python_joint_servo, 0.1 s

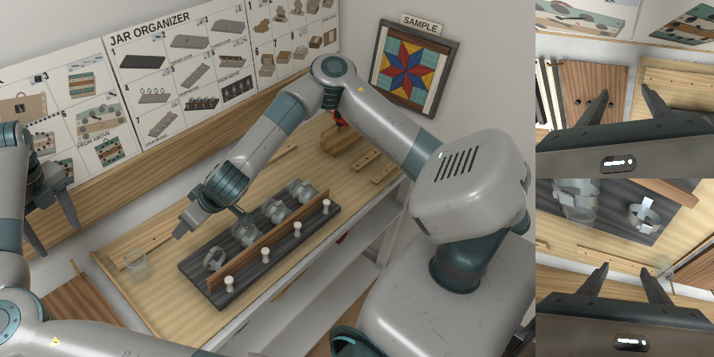R joints 108 6 -105 108 -111 74 97, 614 98 129, 54 10 -83, -19 98 0, 74. L joints 102 39 -87 67 94 -103 44, 724 356 205, 0 0 -100, 26 -97 0, 77. Torso joints 618. Base. Camera 13 413 887, 52 -51 -68, -70 -71 0
right.servo_j([1.888, 0.108, -1.826, 1.889, -1.941, 1.297, 1.694])
right.gripper.move(0.074)
left.servo_j([1.781, 0.681, -1.522, 1.171, 1.648, -1.795, 0.764])
left.gripper.move(0.077)
torso.move(0.618)
base.move(0.000, 0.000, 0.000)

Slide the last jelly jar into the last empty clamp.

right.servo_j([1.877, -0.029, -1.880, 1.860, -2.189, 1.312, 1.856])
left.servo_j([1.782, 0.680, -1.521, 1.171, 1.649, -1.796, 0.765])
torso.move(0.617)
